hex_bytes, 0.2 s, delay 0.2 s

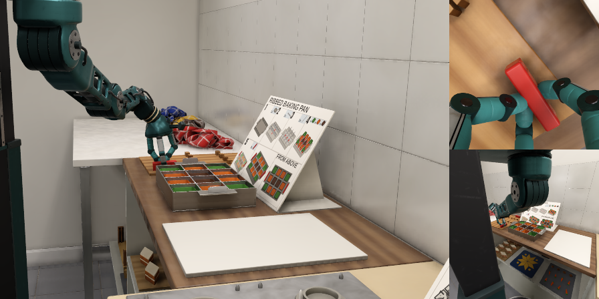R -194 389 1691, 17 99 2, -79 15 -59, 8, tips 0 -5 145, 22 12 153, -6 3 148. Base. Camera 424, 0 20 98, 100 -2 0

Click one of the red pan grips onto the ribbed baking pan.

8F078C6557C38137BEB00800800800800800800800800800800800800
